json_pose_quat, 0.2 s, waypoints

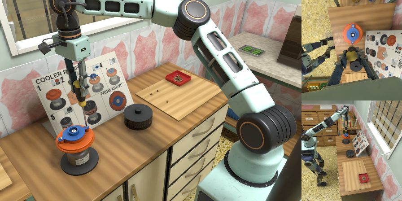R 562 219 1186, 1 -1 -100, 98 20 1, 32. Base. Camera -81 547 1637, 56 -59 -59, -71 -70 3
{"arm": {"position": [0.562, 0.219, 1.186], "rotation": [0.005, 0.634, 0.774, -0.001], "gripper": 0.032}, "base": [0.000, 0.000, 0.000]}

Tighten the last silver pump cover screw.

{"arm": {"position": [0.561, 0.216, 1.186], "rotation": [0.004, 0.433, 0.901, 0.000], "gripper": 0.023}}
